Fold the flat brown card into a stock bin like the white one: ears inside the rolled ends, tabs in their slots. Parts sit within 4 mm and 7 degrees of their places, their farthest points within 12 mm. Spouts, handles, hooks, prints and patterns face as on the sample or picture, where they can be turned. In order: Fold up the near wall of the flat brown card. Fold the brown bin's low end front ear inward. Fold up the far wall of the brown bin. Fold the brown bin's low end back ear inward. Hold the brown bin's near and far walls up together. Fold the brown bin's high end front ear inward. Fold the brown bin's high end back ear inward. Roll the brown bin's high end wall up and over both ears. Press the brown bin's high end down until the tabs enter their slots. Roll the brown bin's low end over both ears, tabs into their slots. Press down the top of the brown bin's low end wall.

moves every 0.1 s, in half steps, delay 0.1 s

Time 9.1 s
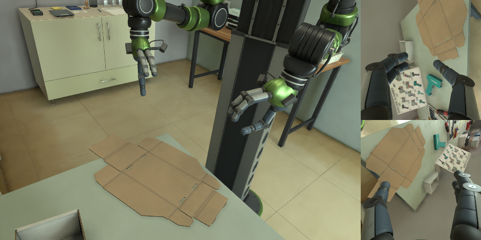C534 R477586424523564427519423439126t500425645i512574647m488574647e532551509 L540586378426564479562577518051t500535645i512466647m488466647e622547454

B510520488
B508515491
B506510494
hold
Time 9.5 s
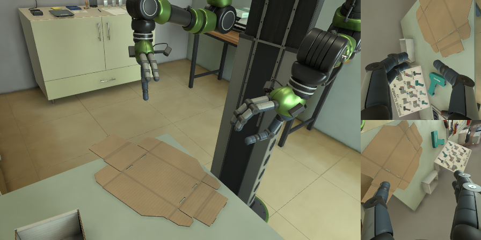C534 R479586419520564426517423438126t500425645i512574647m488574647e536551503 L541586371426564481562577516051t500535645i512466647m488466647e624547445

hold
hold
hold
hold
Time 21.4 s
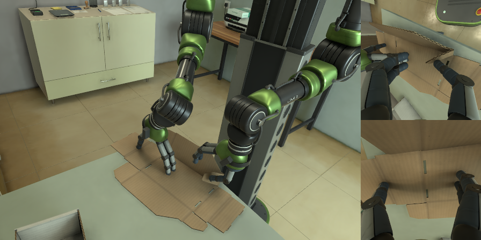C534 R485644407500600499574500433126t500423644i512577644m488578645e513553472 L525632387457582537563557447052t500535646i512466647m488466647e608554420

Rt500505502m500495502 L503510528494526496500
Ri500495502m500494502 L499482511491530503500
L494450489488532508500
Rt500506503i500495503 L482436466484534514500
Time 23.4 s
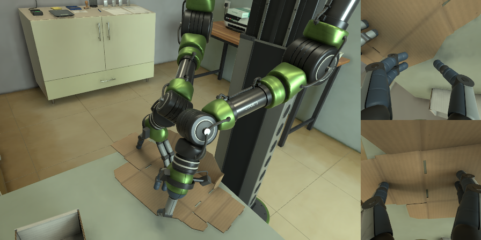C534 R485644407500600500574500433126t500423644i512577644m488578645e513553473 L494637360468592521507524403052t500535646i512466647m488466647e581552405

Rt500503502
hold
Rt500503501m500497501
Rt500502501i500498501 L499502498
Rt500501500i500499501m500498501
L502508499
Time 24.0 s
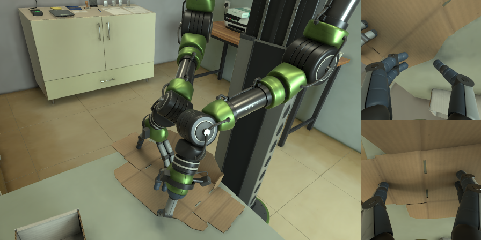C534 R485644407500600500574500433126t500422644i512577644m488578644e513553472 L494637360468592521507524403052t500535646i512466647m488466647e581552405

Rt500503501i500498501m500497501 L504516499500498500500
Rt500504502i500496502m500496502 L504522501
Rt500507503i500494503m500494503 L503522501
Rt500510504i500492504m500491504 L504516511
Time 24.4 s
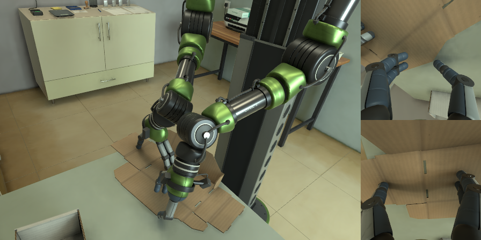C534 R485644407500600500574500433126t500422644i512577644m488578645e513553472 L494640360468592521508524403052t500535646i512466647m488466647e581552404

L506508519
R505532509t500508503i500493503m500492503 L506504525
Rt500506503i500494503m500494503 L506504525
R504532507t500504502i500496502m500495502 L505504526502498499500
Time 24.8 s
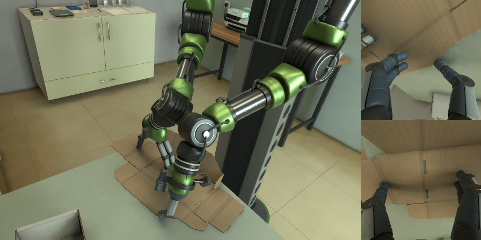C534 R485644407500600500574500433126t500423644i512577644m488578645e513553472 L495641363467592520507523403056t500539646i512466647m488466647e582552406

R506532504t500503501i500497501m500496501 L506502525
Rt500503501m500497501 L507498521500500500500t500492499
Rt500502501i500498501 L508490516501500502500t500488499
Rt500506503i500495503m500495503 L510486511499500503500t500484498
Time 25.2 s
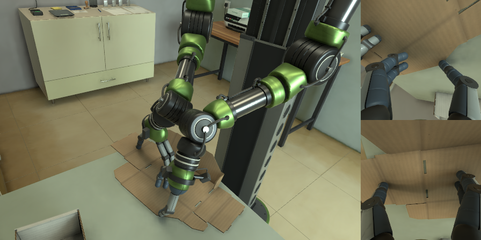C534 R485644407500600500574500433126t500422643i512577644m488578644e513553472 L495640365466592519507522403064t500547646i512466647m488466647e584553408

Rt500508503i500494503m500494503 L510484511499498503500t500481498
R504532505t500506502i500496502m500495502 L510486511497498503500t500478498
Rt500506503 L510488511497498503500t500476497
Ri500495503 L511488513499498503500t500474497
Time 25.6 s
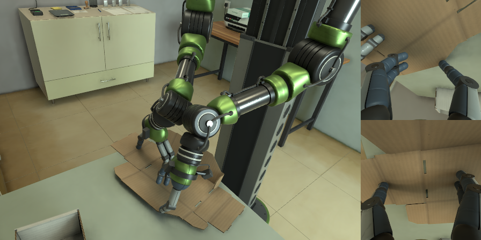C534 R485644407500600500574500433126t500422643i512577644m488578644e513553473 L495636366464592516507519402063t500546646i512466647m488466647e588553409

Rt500505502i500497502m500496502 L511490513499498503500t500473496
Rt500504502m500497502 L511490515499498503500t500472495
Rm500496502 L511492515t500471495
Rt500508504i500494503m500493503 L512494517501500502500t500471494
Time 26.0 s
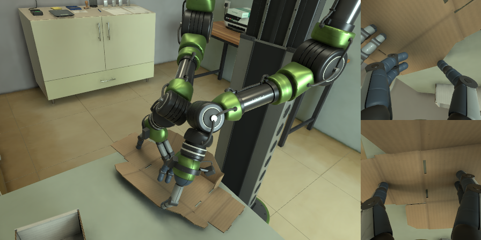C534 R485644407500600500574500433126t500422644i512577644m488578645e513553472 L496634366461591512506516402059t500542646i512466647m488466647e591554411

Rt500511504i500492503m500491503 L511496520501500502500t500470494
Rt500509504i500493503m500492503 L511496521501500502500t500470494
Rt500507502i500496502m500495502 L508498516503500501500t500472494i500497500m500497500
Rt500505502i500497502m500496502 L484508491513506496500
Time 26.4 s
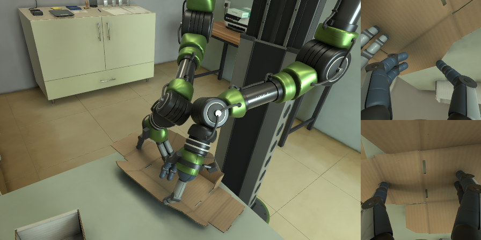C534 R485644407500600500574500433126t500422644i512576644m488577645e513553472 L497631366460591510506513401057t500540645i512466647m488466647e594554413

Rt500504502i500498502m500497502 L461518465524514490500t500473494
Rt500503501i500499501m500498501 L449528460530518488500
Rt500502501 L454532469528520488500t500487497
Rt500505503i500496502m500495502 L466536482524518490500t500515504
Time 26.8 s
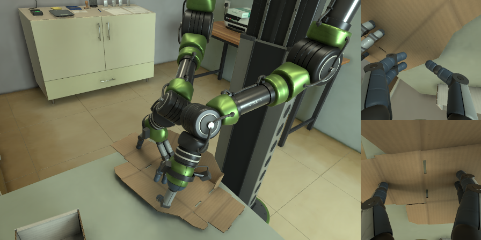C534 R485644407500600500574500433126t500422643i512578644m488578644e513553472 L491635362466591525498526404035t500515640i512463646m488463646e581552405

Rt500509504i500492503m500492503 L482538496522516490500t500518505i500503500m500503500
Rt500510504i500491504m500491504 L499528511520514491500t500515504
Rt500511504m500490504 L511512521516512492500t500508501i500502500m500502500
Rt500510504m500491504 L518492521511510496500t500505500
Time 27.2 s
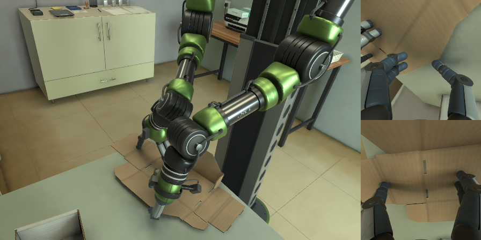C534 R485644407500600500574500433126t500423644i512577644m488578644e513553472 L489639363474588539491538408053t500535646i512466647m488466647e573549399

Rt500505502i500495502m500494502 L519476519508510497500
Rm500495502 L523464518506514500500
Ri500495503m500494503 L527458516504518501500t500494500
Rt500507503i500494503m500493503 L523468513503514501500t500493500
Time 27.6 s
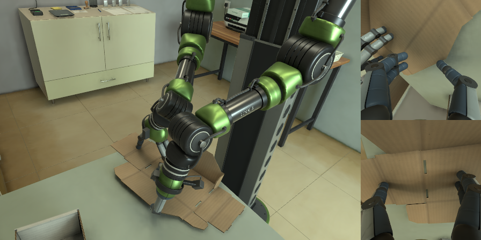C534 R485644407500600500574500433126t500422644i512577644m488578644e513553472 L492634366476587543484540410060t500542645i512466647m488466647e577550401

Rt500508503m500492503 Lt500491500
Rt500509504i500492504 Lt500489500
Rt500510504m500491504 L510504505503500497500t500488500
Ri500491504 Lt500487499
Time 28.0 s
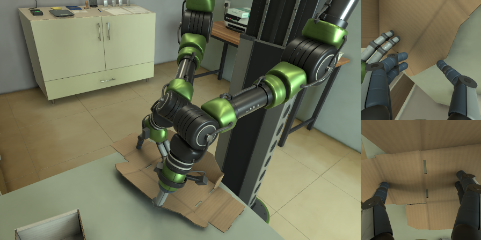C534 R485644407500600500574500433126t500423644i512577644m488578644e513553472 L493631366477587544480540410059t500542646i512466647m488466647e579551402

Rt500511504m500490504 Lt500486499
Rt500510504m500491504 Lt500485498
Rt500507503i500493503m500493503 Lt500484498
Rt500508504i500490504m500490504 L507510502t500487498i500497500m500497500
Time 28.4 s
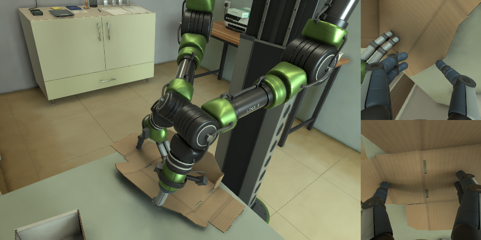C534 R485644407500600500574500433126t500423644i512577644m488578645e513553472 L493631366477587544480540410056t500539646i512466647m488466647e579551402

Rt500504502i500496502m500495502 L499514477503494495500
Rt500505502 L492520456503488495500i500498500m500498500
Rt500505502m500496502 L487528462503488495500
Rt500504502i500497502m500497502 L484534478501488496500t500497500
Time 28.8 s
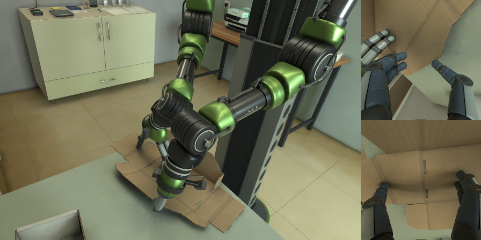C534 R485644407500600500574500433126t500422644i512577644m488578644e513553472 L492633361477587544484541410048t500529644i512463646m488463646e575549398

Ri500496502m500496502 L482538498499492498500t500505501
Rt500505502m500495502 L486538509497492499500t500506501i500503500m500503500
Rt500504502 L498528520497494499500t500506501
Rt500503501i500497501m500497501 L512512528497494499500i500502500m500502500
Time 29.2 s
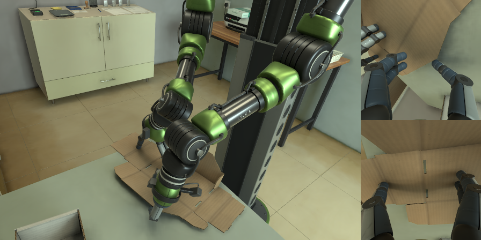C534 R485644407500600500574500433126t500422644i512577644m488578644e513553472 L489639362476588542489540409051t500533645i512465647m488465647e571548397

Ri500497502 L517492524500500500500
Rt500504502m500496502 L516474516503504501500
Rt500507503i500494503m500493503 L520462514504512501500
Rt500512504i500491504m500490504 L522458516505518503500
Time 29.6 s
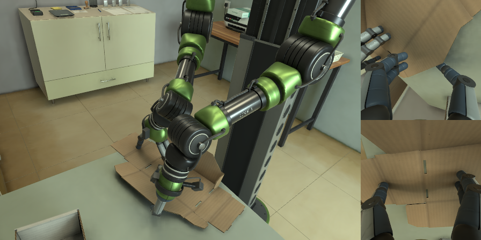C534 R485644407500600500574500433126t500422644i512577644m488578644e513553472 L491636365476587542487540409056t500539646i512466647m488466647e575550400

Rt500511504 L520470514t500495499
Rt500509504i500492504m500491504 L513484508t500494499
Rt500506503i500494503m500493503 Lt500493499
Rt500505502i500495502m500494502 Lt500493499
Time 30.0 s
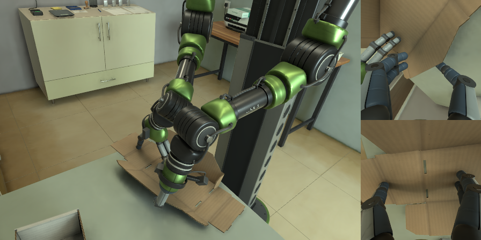C534 R485644407500600500574500433126t500423644i512577644m488578644e513553472 L493632367477587545481541411055t500538645i512466647m488466647e579551402

Lt500493499
Lt500493499
Rt500508504i500493504m500492504 Lt500493500
Rt500510504i500492504m500491504
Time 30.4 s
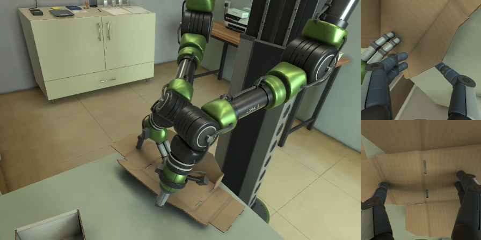C534 R485644407500600500574500433126t500422644i512577644m488578644e513553472 L493631367478587545481541411053t500536645i512466647m488466647e579551402

Rt500511504i500491504
Rt500512504m500490504 L508498506500504500500t500494500
R504532507505502509500t500510504m500491504 L524486519503512501500
R504530507503502509500t500508504i500490504m500489504 L541476535503520501500
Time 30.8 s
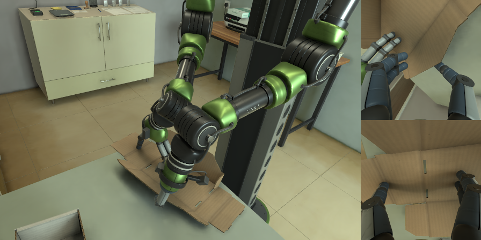C534 R485644407500600500574500433126t500423644i512577644m488578644e513553472 L494630367478587545478541411052t500535646i512466647m488466647e580551402

R507530508496502514500 L554472547503528503500
R508528510492502520500t500506503i500495503m500495503 L560476552503532503500
R506526513486502522500i500495503m500495502 L563488555505534503500
R507526515486502522500t500505502i500496502m500497501 L562500557505536503500t500497499
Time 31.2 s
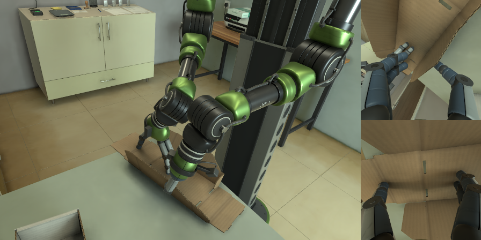C534 R486644407494600492574499433126t500422644i512577644m488576646e515554477 L503626375484586549463541417050t500532646i512466647m488466647e589554408

Rt500503501i500497501m500498500 L560512553505534503500
Rt500502501i500497502m500501500 L552518548504528501500t500499499
R507526508503502508500t500501501i500497502 L536514532504518501500
Ri500498502 L520508516t500498500
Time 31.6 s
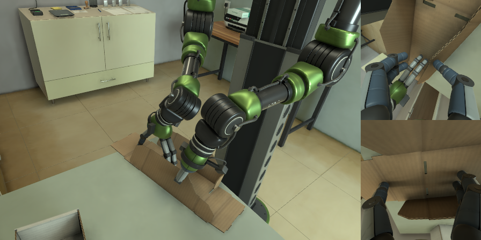C534 R486644408489599487574499433126t500423644i512578644m488575646e515554481 L511628383492585553449542425052t500535645i512466647m488466647e596554412

Rt500501500m500501499
hold
Rt500501500i500499501
Rt500500501 L502502499
